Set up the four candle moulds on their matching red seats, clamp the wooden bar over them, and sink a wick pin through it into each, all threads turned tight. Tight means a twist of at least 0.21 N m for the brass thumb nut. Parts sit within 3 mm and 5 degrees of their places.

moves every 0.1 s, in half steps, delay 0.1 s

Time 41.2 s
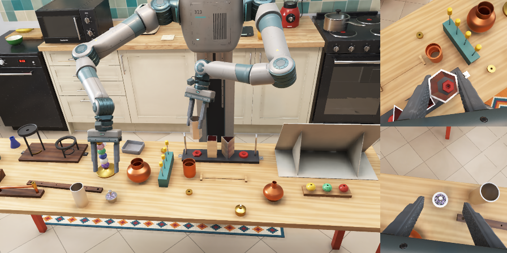C535 R393732498493589456401501516080e373649605 L490724556476590463416500554048e582655544

R380518456498516501500 L503602503
R387520460499514503500 L505576502
R408516468499512503500 L503542503
R434512478499508503500 L503520503
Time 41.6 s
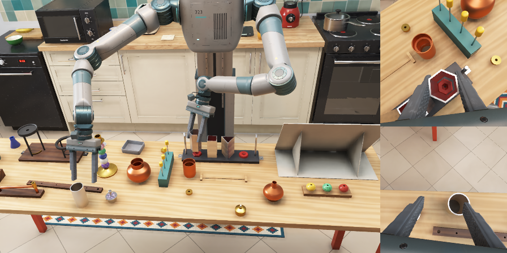C535 R373736490490589456403501525080e377650600 L490741556473590465420499559048e584664548

R465506487
hold
hold
R501500502
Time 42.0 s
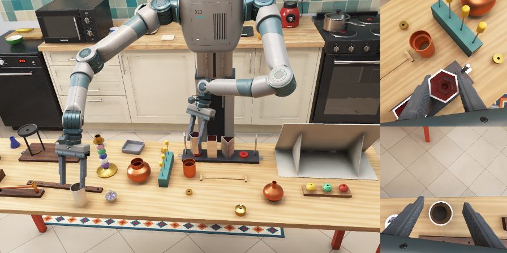C535 R366737487488589456404500527080e378651598 L490742556473590465420499559048e584664548

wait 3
R503500503
R506500504 L503502501
R506498504 L504502500
R506498504 L506502499
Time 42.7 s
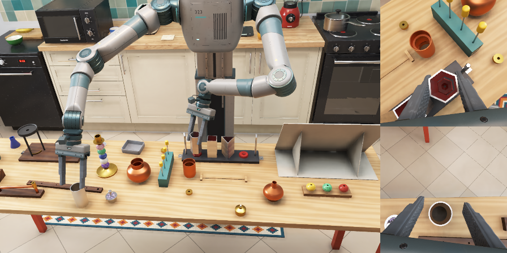C535 R366737487488589456404500527080e378651598 L490743556473590465420499559048e584664548

hold
hold
hold
L503510503
